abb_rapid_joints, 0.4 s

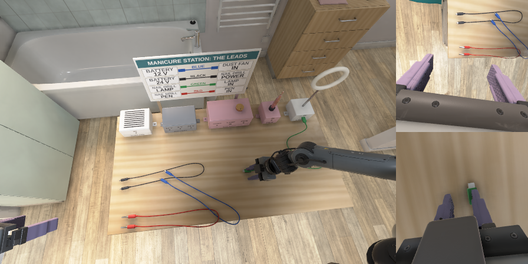R joints 25 70 -78 102 -29 -6 28, 294 -307 869, 10 40 -91, 97 -24 0, 34. L joints 105 97 -97 134 -80 11 -72, 328 376 1215, 16 -27 -95, -37 -91 20, 94. Torso joints 696. Base. Head -19 66. Camera 216 -20 1726, 38 -13 -91, -33 -94 0
T_ROB_R: MoveAbsJ [25.0,69.6,-77.9,101.9,-29.2,-6.1,27.5], vmax, fine, tool0;
T_ROB_R: g_MoveTo 33.8;
T_ROB_L: MoveAbsJ [105.3,97.2,-97.4,133.8,-79.6,11.0,-71.7], vmax, fine, tool0;
T_ROB_L: g_MoveTo 94.0;
Set_torso [695.9];
Set_base [0.0,0.0,0.0];
Set_head [-19.2,66.0];

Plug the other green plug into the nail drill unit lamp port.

T_ROB_R: MoveAbsJ [25.3,69.8,-77.7,101.7,-29.8,-5.6,27.5], vmax, fine, tool0;
